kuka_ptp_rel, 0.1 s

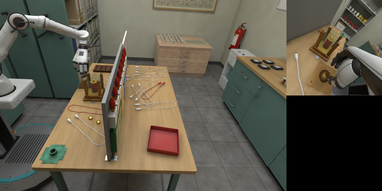R joints -35 35 80 -63 106 98, 596 222 102, 0 0 -100, 0 -100 0, 42, tips 21 35 176, 34 98 178, 9 98 178, -14 57 94, -30 56 85. Torso joints 471. Base. Camera 993 -990 753, 5 82 -57, 100 -2 6

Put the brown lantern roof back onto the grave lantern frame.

PTP_REL {A1 -0.03, A2 0.34, A3 0.38, A4 0.33, A5 -0.98, A6 0.63}
GRIP(41.4)
